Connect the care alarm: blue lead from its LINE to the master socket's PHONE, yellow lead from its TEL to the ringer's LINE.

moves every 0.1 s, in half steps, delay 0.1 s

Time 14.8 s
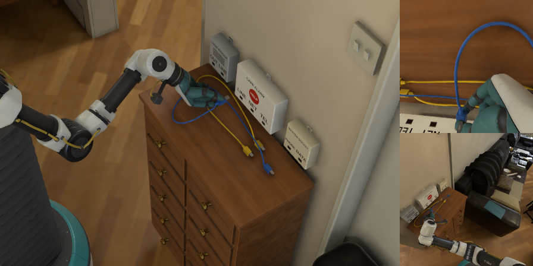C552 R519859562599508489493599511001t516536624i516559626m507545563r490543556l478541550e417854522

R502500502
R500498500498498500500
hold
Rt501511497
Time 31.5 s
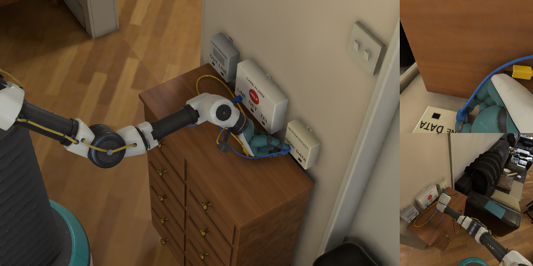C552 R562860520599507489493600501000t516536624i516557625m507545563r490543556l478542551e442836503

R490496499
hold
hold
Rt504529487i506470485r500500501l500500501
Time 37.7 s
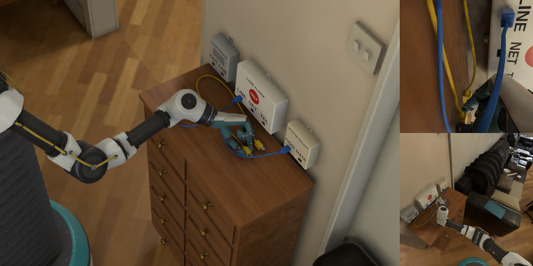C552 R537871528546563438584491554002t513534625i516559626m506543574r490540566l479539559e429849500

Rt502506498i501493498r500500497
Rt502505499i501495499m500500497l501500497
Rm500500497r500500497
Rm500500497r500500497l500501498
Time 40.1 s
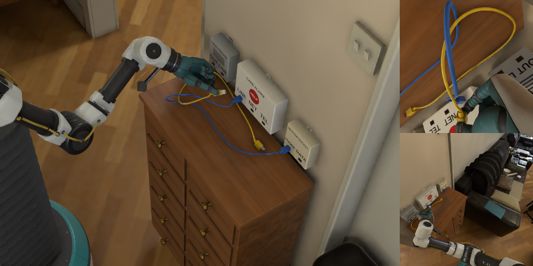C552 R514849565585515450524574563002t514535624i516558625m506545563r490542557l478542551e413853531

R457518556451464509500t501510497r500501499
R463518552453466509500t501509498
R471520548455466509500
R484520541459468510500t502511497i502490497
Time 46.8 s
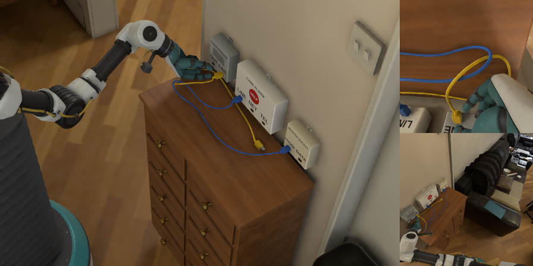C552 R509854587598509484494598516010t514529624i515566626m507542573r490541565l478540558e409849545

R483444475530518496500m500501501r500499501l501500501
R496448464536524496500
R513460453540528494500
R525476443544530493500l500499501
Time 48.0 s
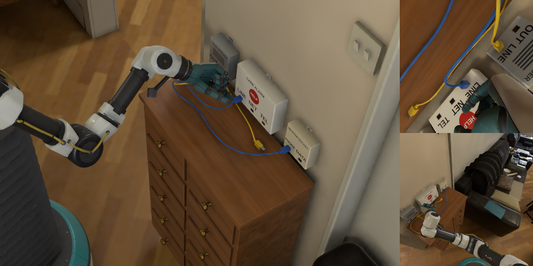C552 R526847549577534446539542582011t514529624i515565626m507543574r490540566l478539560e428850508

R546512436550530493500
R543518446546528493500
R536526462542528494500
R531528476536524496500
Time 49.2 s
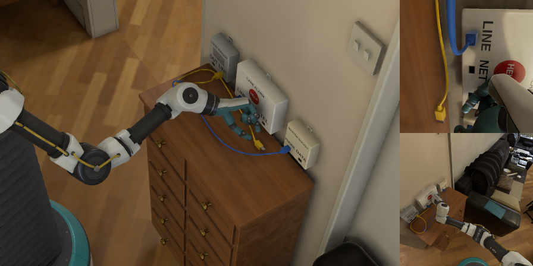C552 R541860535560561448570491571011t514529624i515565626m507543574r490540566l478539560e432846497

R502510502500500498500
R506520502
R508526500
R510526499
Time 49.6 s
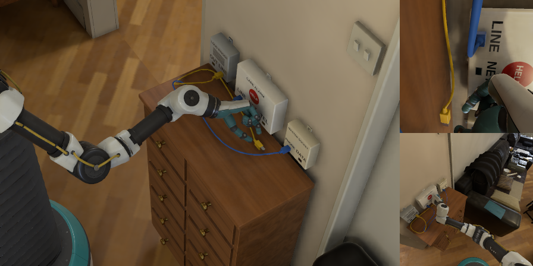C552 R543865535560560448570491571011t514529624i515565626m507543574r490540566l478539560e432847499

R508524494
R506520492500500498500
R504516492
R504510492
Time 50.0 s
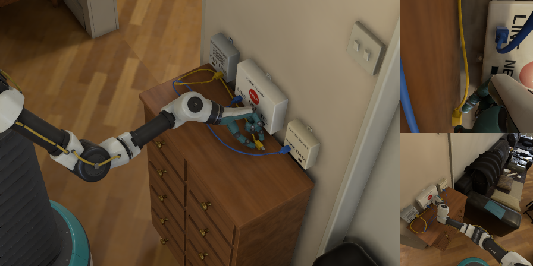C552 R545870534561560448570491571011t514529624i515565626m507543574r490540566l478539560e431847500

R502506496
hold
Rt501500500m499500501
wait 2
Rt501504500i500494500
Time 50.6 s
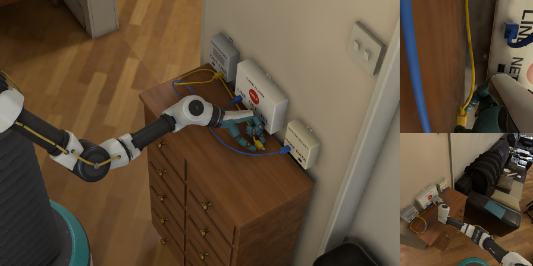C552 R545871533561560448570490571010t514529624i515565626m506543574r490540566l478539560e432847500

Rm500501500
Rt501504500i500494500
Rt501504500i501494500
Rt501504500i501494500
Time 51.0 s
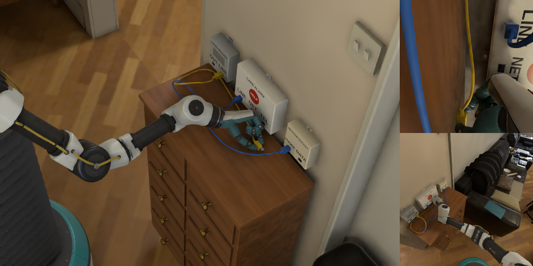C552 R545871533561560448570490571004t514532624i516559626m506543574r490540566l478539560e432847500

Rt501500500i500497499
Rt502504499i501494498r500500499l500500499
Rt502509497i502490496m500500497r500500497l501500497
Rt502512496i502489496
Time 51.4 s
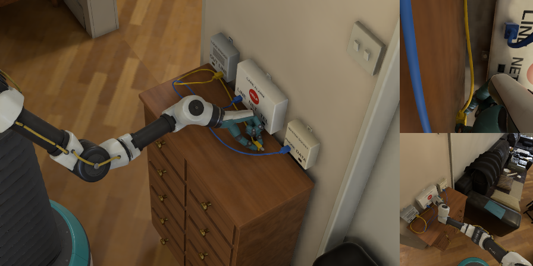C552 R545871533561560448570490571002t514533624i516556625m506544572r490540564l479539558e432847500

Rm500500497r500500497l501501497
Rt502509498i501493498m500500497r500500497l501500498
Rt502506499i501496499m500500497r500500497l500500498
Rm500500497l500500498
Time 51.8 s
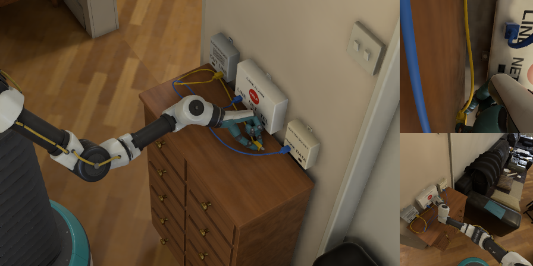C552 R545871533561560448570491571002t514533624i516556626m506544569r490540561l479539555e432847500

Rr500501498
Ri500495498l500501499
R496494498t502509497i500492497m500501499
R494490498498498500500t502510497m500501498r499501498l500501499
R490480495494496502500i501491497m500500497l500501498
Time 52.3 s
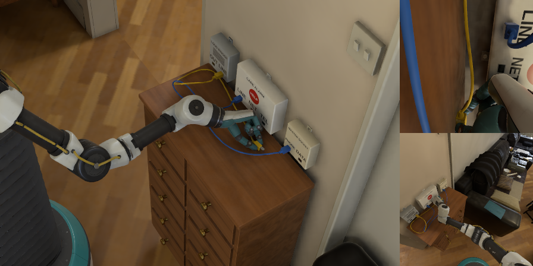C552 R545871533561560448570491571002t514533624i516556625m506544567r490541559l479540553e431847499

R484472493490494501500m500500497r500501498
R480464491484490501500r500501498
R478456491478486503500
R474452493470480506500
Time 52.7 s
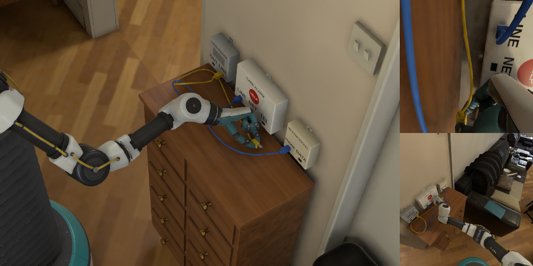C552 R542866532563556446566498576002t514533624i516556625m506545564r490542557l478541552e431847494

R472450496461474508500
R472452498458470508500t502510497r500501499l500501499
R474452501454468507500t502512496i502489496
R476458503450466507500t502514495i502487495
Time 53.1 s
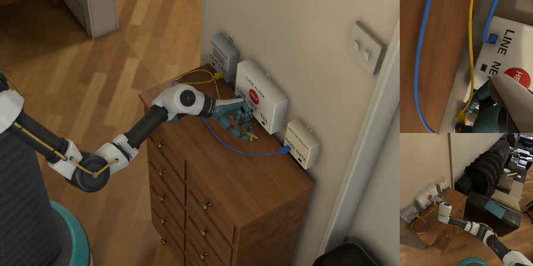C552 R537855531572543445549524584002t515533624i516556625m506545563r490543556l478542551e433845489

R478464505449466509500t503516495i503485494
R478472505449466509500t502514496i502487495m500501499
R480482505447466509500t502512497i502489496
R484496505447464509500t501510497i501491497
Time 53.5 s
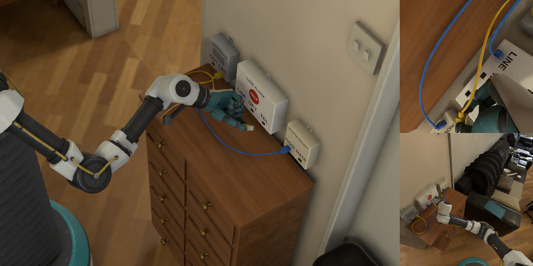C552 R533849532583529452526557578002t515533624i516556625m506545563r490543556l478542551e433844489

R486506507447464509500t501509498i501492498
R488512507450466507500
R490516507450466507500i502490497
R492520508449466509500
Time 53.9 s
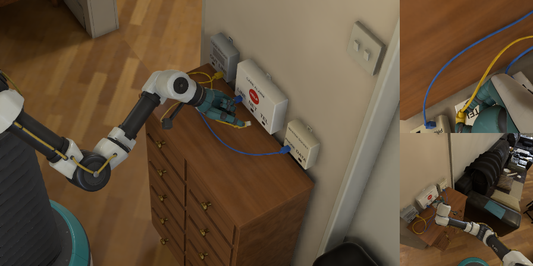C552 R531851534592518466504584554003t515533624i516557626m506546563r490543556l478542551e432846493

R496520508452468507500
R501520510456470507500
R507520512462474506500
R511518513470478504500
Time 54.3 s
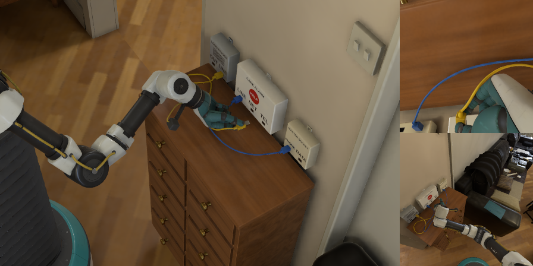C552 R532856537597515482489597522003t515533624i517557626m506546563r490543556l478542551e430848499

R511516511476482505500
R512510509482488503500
R508506504488492501500
R502502504
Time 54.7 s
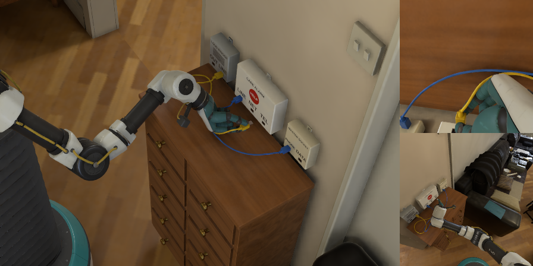C552 R535860539598516491485599504003t515533624i517557626m506546563r490543556l478542551e430848503

hold
R498496500500500500500
hold
hold
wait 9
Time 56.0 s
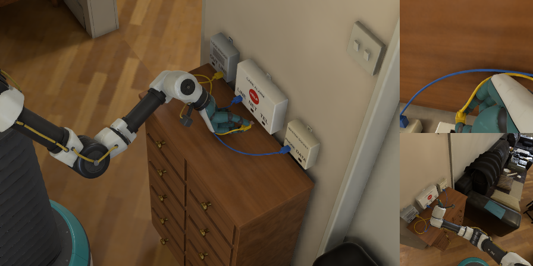C552 R535860540598516492484599502003t515533624i517557626m506546563r490543556l478542551e431848504

hold
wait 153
R502496498
R508496496500500498500
R514496495502500498500
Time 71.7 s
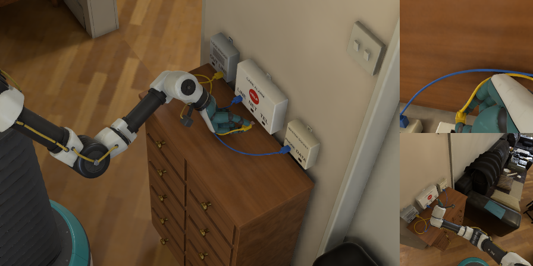C552 R536860539598515492485599502003t515533624i517557626m506546563r490543556l478542551e431847504

R520496495502500498500
R520496499502500498500
R518496503
R514496505
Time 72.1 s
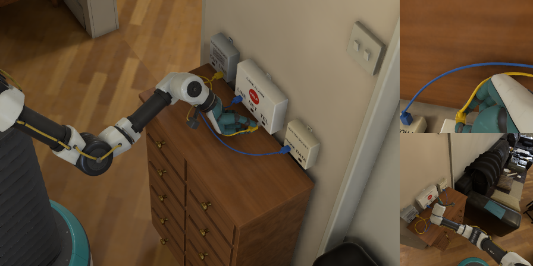C552 R541860539599515492486599504003t515533624i517557626m506546563r490543556l478542551e433846505

R510496507
R506496506
R504496504
hold
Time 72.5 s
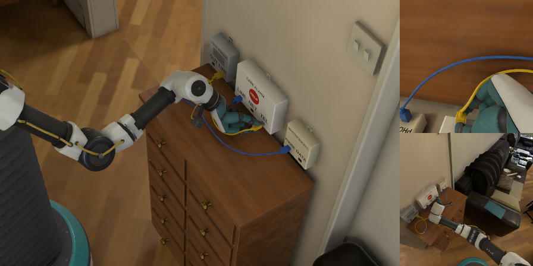C552 R543860540599515492486599504003t515533624i517557626m506546563r490543556l478542551e434845508

Rt501512497i501487496
Rt501514496i502485495
Rt502516495i503483494
Rt502521493i504478491
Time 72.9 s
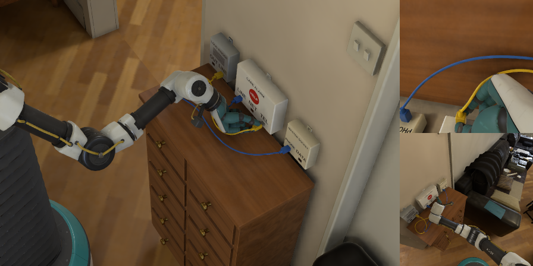C552 R543860540599515492486599504002t515534625i517556626m506546563r490543556l478542551e434845508

R502494502t503531486i505468483m500499501r500500501l500499501
R504494502t504534484i506466481
R506494504t504534484
R510494507r499500499
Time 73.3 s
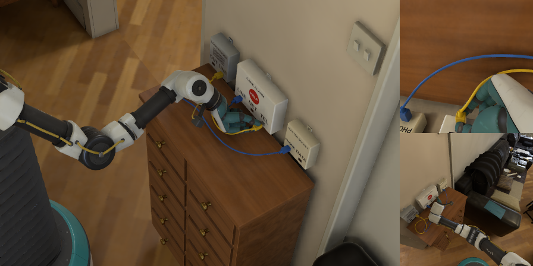C552 R544860540599515492486599504001t515534624i516556626m506545563r490543557l478541551e434844509

R512492509i507465481m500501499l501500499
R513492511
R517492511
R519492511
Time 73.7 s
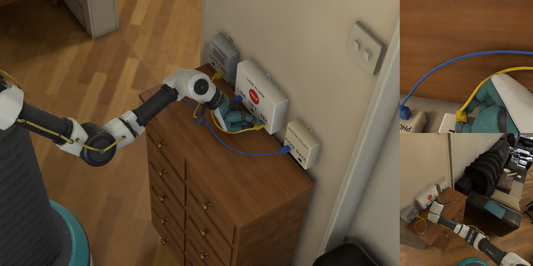C552 R545860541599515492485599503001t515535624i516556626m506546562r489543556l478541551e435843511

R516492509
R512492507
R506494504
R496496500
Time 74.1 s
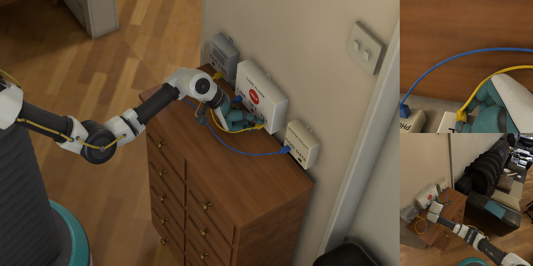C552 R545860541599515492485599503001t515535624i516556626m506546562r489543556l478541551e435843511

R492496498
R490496495
hold
Rt504532486i506467483r500501500l500501500
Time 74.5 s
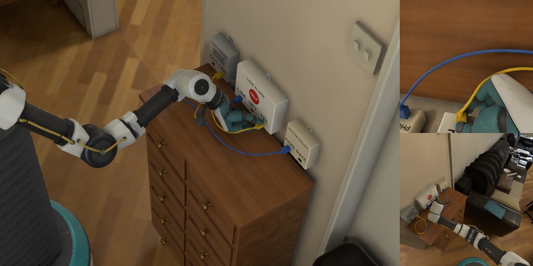C552 R545860541599515492486599504001t514535624i516556626m506546562r489543556l478541551e435844509

Rt505535484i507464480
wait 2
Rt505530487i506469484m500499501r500500501l501499501
R496496500t502506497i501494496m500500502r500499502
Rt501478501i499524500m500497507r500499505l501498504
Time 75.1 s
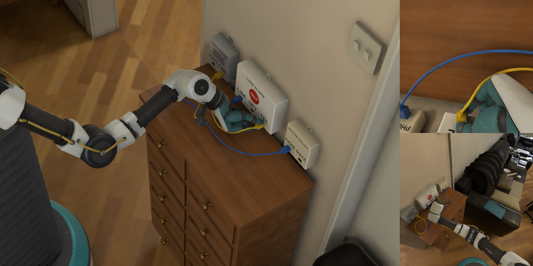C552 R545860541599515492486599504001t514534624i516556626m506545563r490543556l478542551e435844509

Rt501469500i499531500m500499510r500498505l501498505
R496496500t501467499i499537498m500499508r500499504
R498496500t500484499i500527496m500501505
R492494500t500496499i501517496m500500502r500500502l500500502
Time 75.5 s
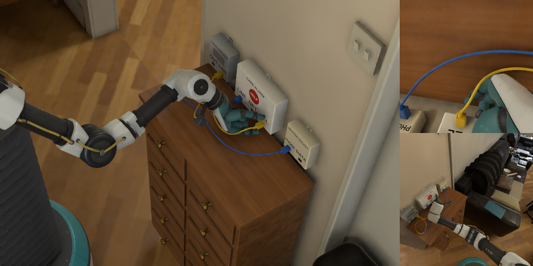C552 R545860541599515492486599504048t515503625i515590625m506543573r490541562l479539556e435844510

R482494497t501501500r500500502
R470492496t500501500i500503499r500500502l500500502
R462486496i500501500r500500502l500500502
R456472494i499498501
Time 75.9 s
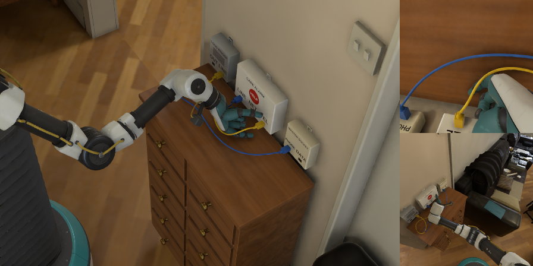C552 R541859541599515492486599504054t516503624i516601623m506543574r490541564l478539558e433846506

R451456487i499495502r500499501
R447438479i500494502r500499501
R445424473i500493502
R446418469
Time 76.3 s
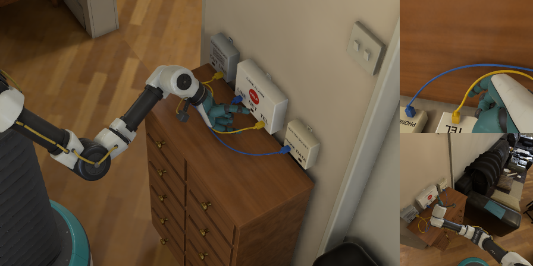C552 R530849538599514492486599504051t515503624i515595625m506543574r490540566l478539559e432846496

R448418467i500496500
R456424471
R461434476
R473454484
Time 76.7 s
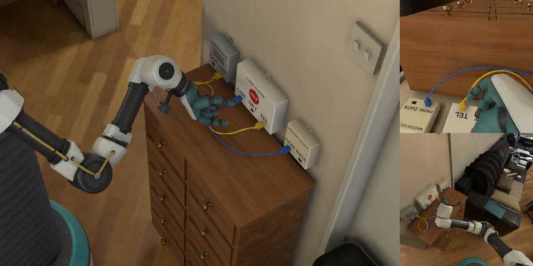C552 R520834531599514492486599504049t515503624i515590625m506543574r490540566l478539559e436840484

R482468491
R490482495
hold
hold
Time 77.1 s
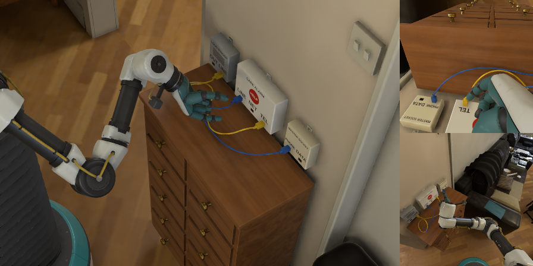C552 R517829529599514492486599504049t515503624i515590625m506543574r490540566l478539559e438837480

hold
hold
hold
hold
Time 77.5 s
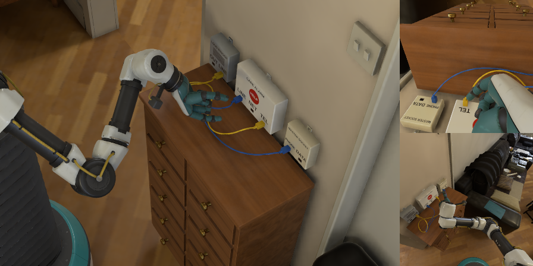C552 R517829529599515492486599504049t515503624i515590625m506543574r490540566l478539559e438837480

hold
hold
hold
hold
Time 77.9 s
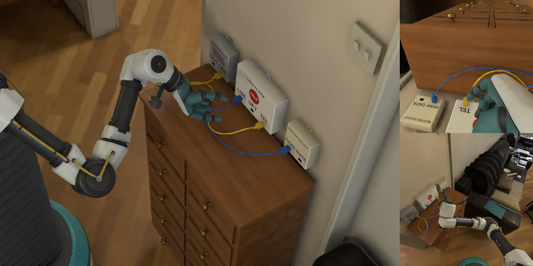C552 R517829529599515492486599504049t515503624i515590625m506543574r490540566l478539559e438837480

done
